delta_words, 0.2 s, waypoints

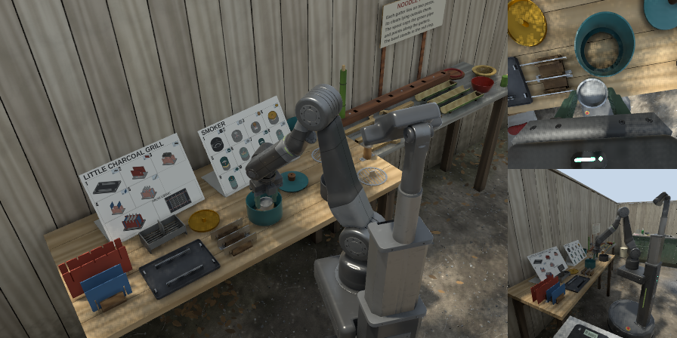R -48 1177 1369, -7 99 12, 88 0 47, 57. Base. Camera 1331, -5 60 80, 100 8 0

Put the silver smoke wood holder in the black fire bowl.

R right 0 close 10 B531445541
